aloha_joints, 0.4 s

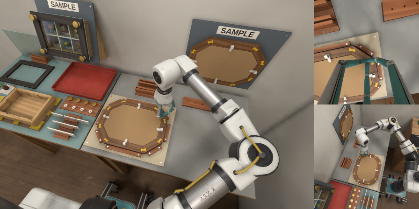R joints 125 47 -97 98 -76 96 2, 564 -173 909, 1 0 -100, -66 -75 0, 0, tips 0 -4 199, 5 4 199, -5 5 199. Torso joints 174. Base. Camera 186 -238 1583, 53 13 -84, 25 -97 1
[2.176, 0.824, -1.694, 1.704, -1.320, 1.679, 0.033, 0.00, 0.000, -0.004, 0.199, 0.005, 0.004, 0.199, -0.005, 0.005, 0.199, 0.174, 0.000, 0.000, 0.000]

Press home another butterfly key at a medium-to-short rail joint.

[2.157, 0.895, -1.690, 1.778, -1.340, 1.671, -0.051, 0.00, 0.000, 0.002, 0.198, 0.000, 0.001, 0.197, -0.001, 0.001, 0.197, 0.174, 0.000, 0.000, 0.000]
